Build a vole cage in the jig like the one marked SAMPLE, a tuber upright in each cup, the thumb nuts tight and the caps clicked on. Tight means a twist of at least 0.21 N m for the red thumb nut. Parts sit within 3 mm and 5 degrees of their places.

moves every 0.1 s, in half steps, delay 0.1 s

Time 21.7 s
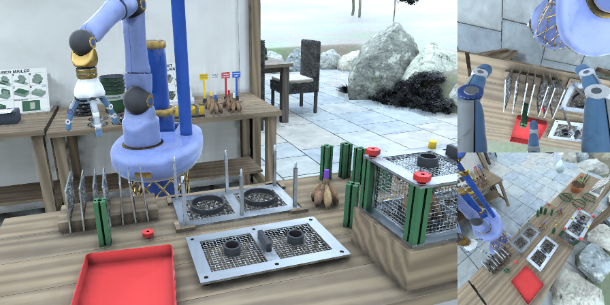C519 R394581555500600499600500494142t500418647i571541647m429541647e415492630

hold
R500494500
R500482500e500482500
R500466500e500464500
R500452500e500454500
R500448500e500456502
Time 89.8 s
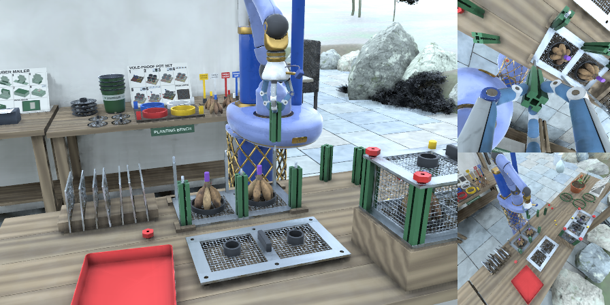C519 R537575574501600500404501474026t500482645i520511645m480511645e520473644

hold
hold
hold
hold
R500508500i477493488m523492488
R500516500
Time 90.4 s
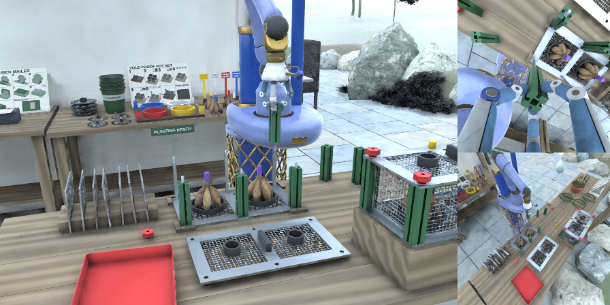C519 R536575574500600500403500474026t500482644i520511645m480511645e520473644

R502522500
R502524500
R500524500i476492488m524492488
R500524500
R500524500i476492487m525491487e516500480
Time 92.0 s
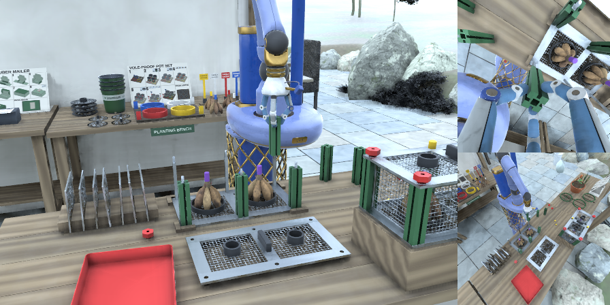C519 R536588574500600500403500474026t500482644i520511645m480511646e527472635

R500598498m526492486
R500592500
R500576500i474492486
R498556498t500511495m527491485
R498538498e484522463
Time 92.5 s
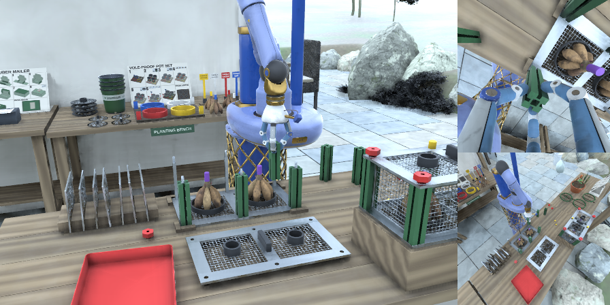C519 R537610574501600501403501474026t500482644i520511645m480511645e514481616

R498520498e486514481
Rt500508496i480492490m520492490e495506494
Rt500503499i493498498m507498498
Rt500499500i500501500m500501500
Rt500499500i501501500m499501500
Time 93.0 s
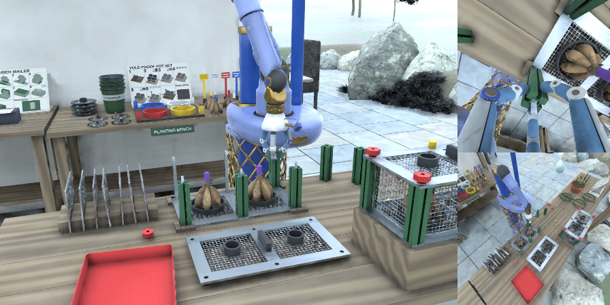C519 R537615574501600500404501474027t500481645i520510645m479510646e512484611

Rt500499500i501502500m499501500
Rt500498500i502502500m499502500
Rt500493500i505504500m496504500
Rt500489501i507505501m493506501
Rt500490502i505504501
Rm497503501
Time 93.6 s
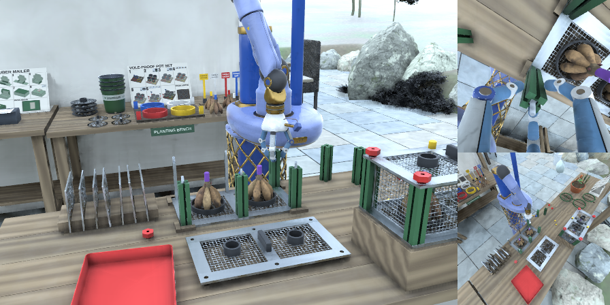C519 R536615574501600500403501474044t500471645i526515646m473515646e512484611

hold
Ri501501500
hold
R500500500
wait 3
R500474500
R504446500t500497500i502501500m498501500
R516428494i503501500
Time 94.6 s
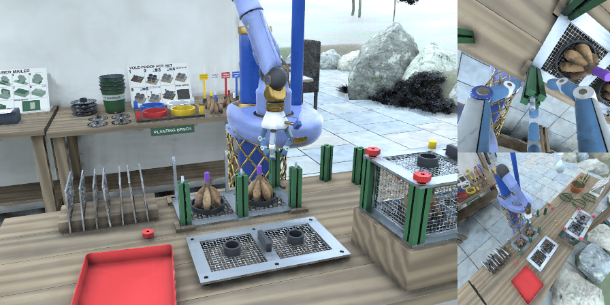C519 R536612574501600500403501474050t500467647i529517646m471517647e512483612

R533426487
R560442478502498500500
R586464476
R602482476500498500500
R607492482
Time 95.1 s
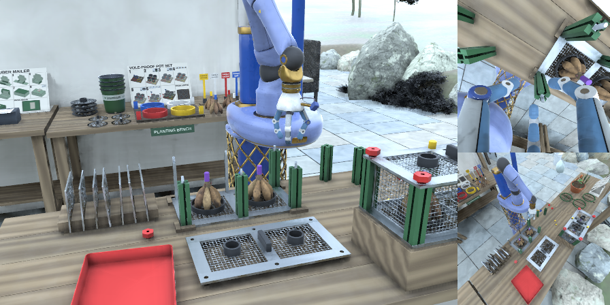C519 R551598570500600501404500473055t500464647i531518646m469518647e519478619

R608498492
R606502498
R607504508
R604506514498498498500
R604506520
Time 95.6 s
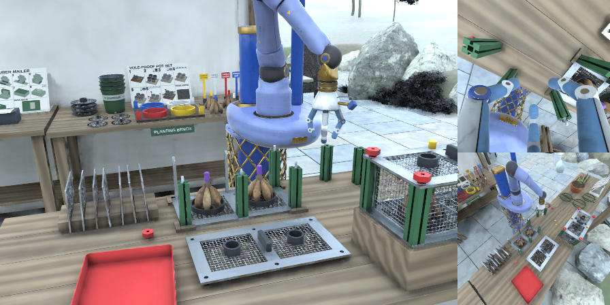C519 R579598569499600501404500473055t500464647i531518646m469518647e529481607

R603508526
R600510535e546524459
R592512537
R574514535500498498500
R553516527
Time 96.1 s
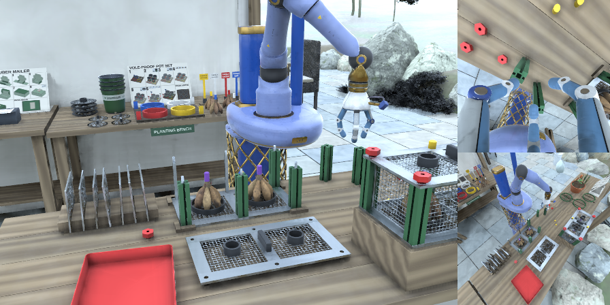C519 R604601577500600500404500472055t500464647i531518646m469518647e542486597

R528510515
hold
R500500500
R500500500500500500500
hold
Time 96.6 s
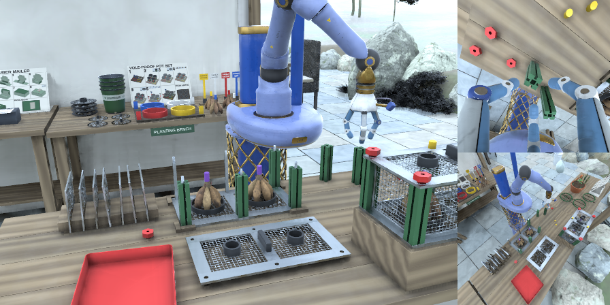C519 R610603580500600500404500471055t500464647i531518646m469518647e548488594

hold
hold
R502520502e504514484
R504542502e505530463
R504550500500498500500e504540455
R502546500e500540458
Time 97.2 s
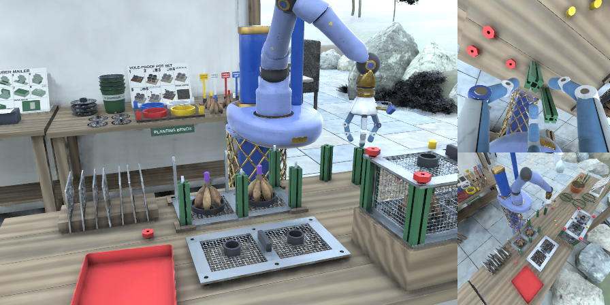C519 R610607581500600500404500471055t500464647i531518646m469518647e549491591

R500540502e498538462
R500536500e499534468
R500522500e500520482
Re499508494
hold
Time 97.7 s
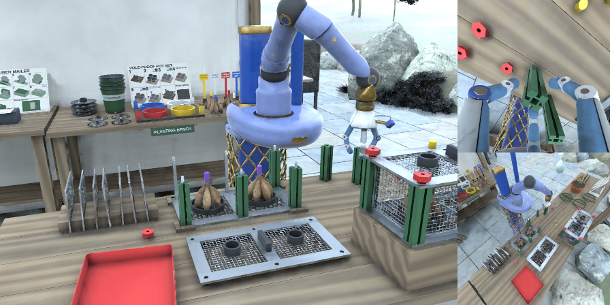C519 R610617581500600501404500470055t500464647i531518646m469518647e549500582

Rt500503500i498499500m503498500
Rt500509500i493496500m508495500
Rt500512500i490495500m511494500
Rt500511500i490495500m510494500
Rt500506500i496498500m505497500
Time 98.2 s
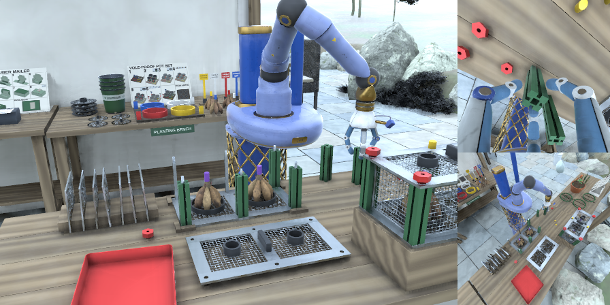C519 R610617581500600500405500470042t500472647i526515646m475514647e549501582

Rt500503500i496498500m501499500
Rt500503498i495497498m506497497
Rt500507496i489494495m512494494
Ri490495496m512494495
Rt500508497i487494495m514493494
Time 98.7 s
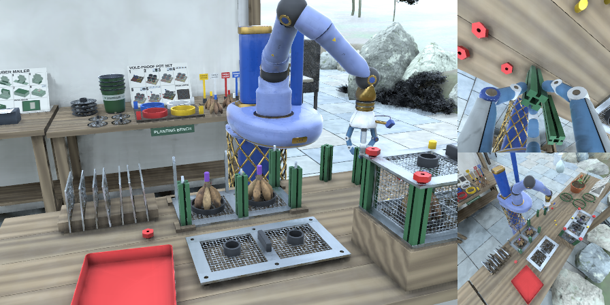C519 R610617581500600500405500470029t500479646i522511646m480511646e549501582

Rt500512495i481491491m519490490
R498496498t500514494i479490489m522488488
R491480495500496500500m521489488
R483464488500490500500t500512495i481491491m520490490
R457456472500480500500t500511495i482492491m519491490
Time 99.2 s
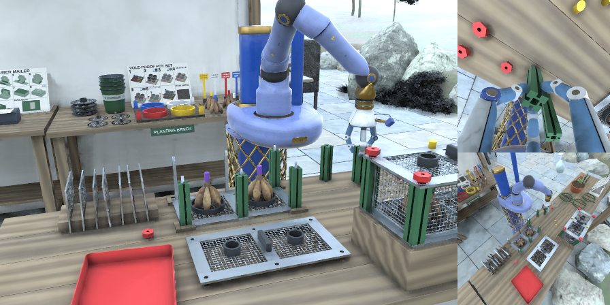C519 R609614580500600500405500468026t500481645i521510646m480510646e547500582

R434456456500470500500t500510496i483493492m518491491
R417458448500464500500t500509496i484494493m517492492
R413460450502462500500
R409462454502462502500
R406462459500462502500t500508496i485494493m516493492e411502531
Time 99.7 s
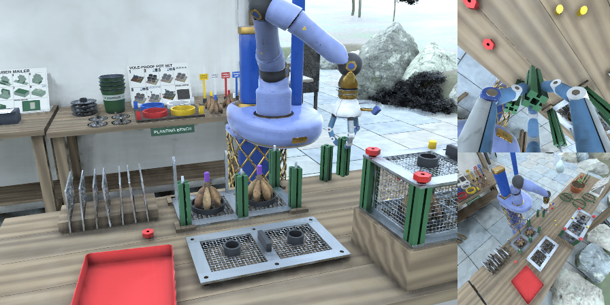C519 R591603568501600500418501443027t500481645i521511646m480510646e528496587

R404464463500462502500i485495493
R402466467500464502500
R403466469502464502500
R399464474502462502500t500509496i483494492m518492491e422512546
R398466480500462500500t500510496i482493492m519492491e422516550
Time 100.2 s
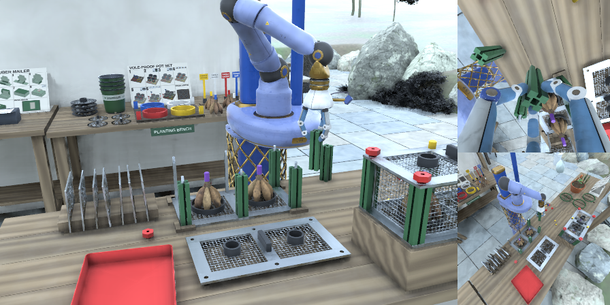C519 R565593559500600500442500419027t500481645i521511646m480510646e505496598

R398466484500464500500e429516553
R399466490500464502500e437518554
R399466494500462502500i482494492e441520556
R397468498502462502500t500509496i483494492m518492491e445522557
R396468502502462502500i483495493m517493492e449524557
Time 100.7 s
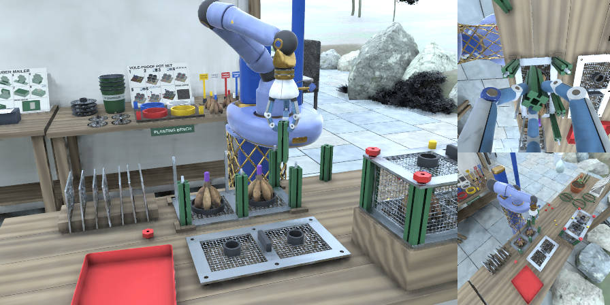C519 R538584556501600499473499404026t500481645i521511646m480510646e486501613

R398468506500462502500t500508497i484495493e453526559
R399468512500462502500e458526560
R397468516502464502500t500507497e464526560
R399470520502464502500e469526557
R406476523502464502500i485496494m516494493e473526555
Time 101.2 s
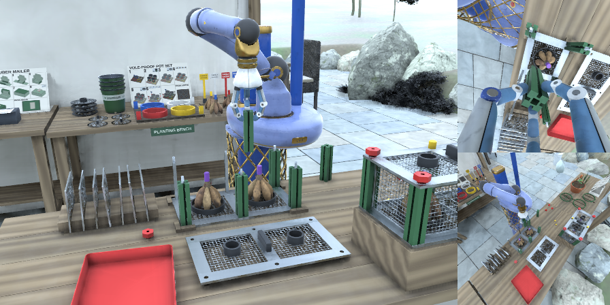C519 R511576559501600499506499400027t500481645i521511646m480510646e473508629

R416484524502468502500e476524546
R443498517500478502500t500506497
R471510509500488502500m515494493
R492512503
hold
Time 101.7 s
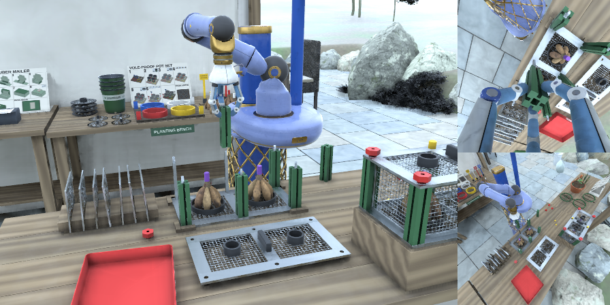C519 R495574563500600499527499404027t500481645i521511646m480510646e468514640

Rt500507497i484496493m517494492
hold
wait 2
R500506500498500498500
R500514500496500498500
R500522500
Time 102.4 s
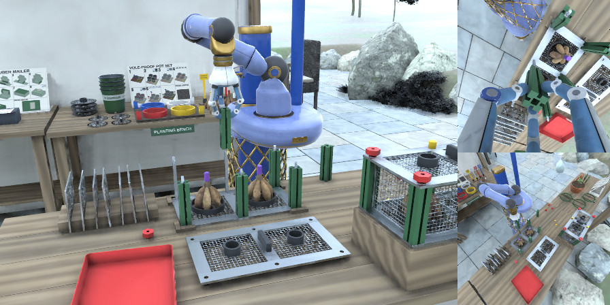C519 R495576563500600498527498404027t500481645i521511646m480510646e468514640

R502524500
R500526498
R500526500
R500524500e492516499
R500522500
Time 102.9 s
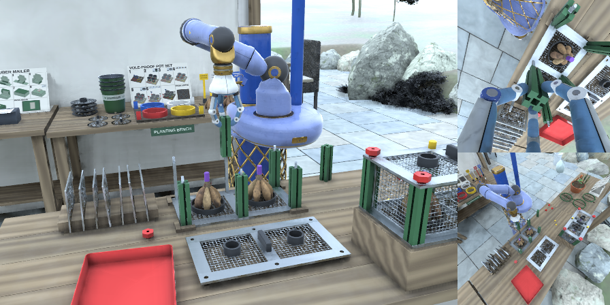C519 R495582563501600497527497404027t500481645i521511646m480510646e466516641

R500514500
hold
hold
Ri483496493m518495492
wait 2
R500528500
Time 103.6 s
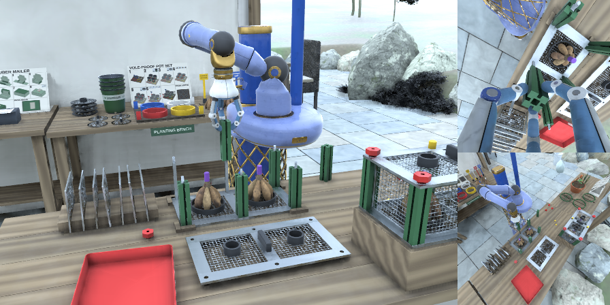C519 R495585563500600497527497404027t500482645i521511646m480510646e466518640

R500560500
R500588498t500505498i484496493e491522489
R500598498e494516484
R500590500e494518484
R500572500e498510484
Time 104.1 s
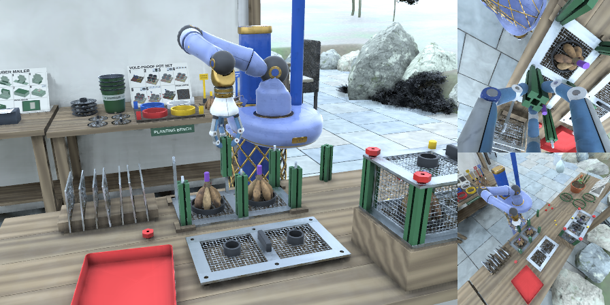C519 R495602563501600498527498404027t500481645i521511646m480510646e464522637

R500554500e505494485
R500538500e505494487
R502518500
R500506498t500504498i488497495m513496494
Rt500501500i496499499m505499499
